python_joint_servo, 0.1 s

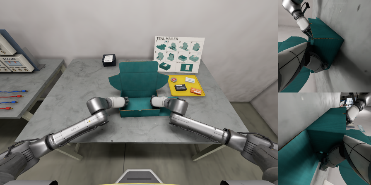R joints 24 43 -59 109 6 -31 -24, 614 -120 31, 78 -6 -62, 4 100 -5, 1, tips 17 33 122, 21 51 121, 7 50 68, -11 47 60. L joints 19 41 -50 115 18 -42 -33, 591 130 36, 70 8 -71, -8 100 3, 12, tips 18 -48 132, 24 -77 134, 6 -75 134, -11 -75 131. Torso joints 795. Base. Head 0 49. Camera 130 -1 670, 65 0 -76, 0 -100 0
right.servo_j([0.412, 0.750, -1.023, 1.902, 0.105, -0.550, -0.418])
right.gripper.move(0.001)
right.move_thumb(0.017, 0.033, 0.122)
right.move_index(0.021, 0.051, 0.121)
right.move_middle(0.007, 0.050, 0.068)
right.move_ring(-0.011, 0.047, 0.060)
left.servo_j([0.324, 0.711, -0.873, 2.014, 0.311, -0.730, -0.578])
left.gripper.move(0.012)
left.move_thumb(0.018, -0.048, 0.132)
left.move_index(0.024, -0.077, 0.134)
left.move_middle(0.006, -0.075, 0.134)
left.move_ring(-0.011, -0.075, 0.131)
torso.move(0.795)
base.move(0.000, 0.000, 0.000)
head.move(0.000, 0.856)

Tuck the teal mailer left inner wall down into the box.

right.servo_j([0.415, 0.749, -1.023, 1.899, 0.107, -0.547, -0.419])
right.gripper.move(0.005)
right.move_thumb(0.016, 0.029, 0.122)
right.move_index(0.021, 0.057, 0.122)
right.move_middle(0.007, 0.050, 0.069)
right.move_ring(-0.011, 0.047, 0.061)
left.servo_j([0.299, 0.699, -0.879, 1.971, 0.285, -0.671, -0.602])
left.gripper.move(0.000)
left.move_thumb(0.019, -0.059, 0.128)
left.move_index(0.024, -0.074, 0.134)
left.move_middle(0.006, -0.073, 0.134)
left.move_ring(-0.011, -0.074, 0.130)
torso.move(0.794)
head.move(0.002, 0.856)
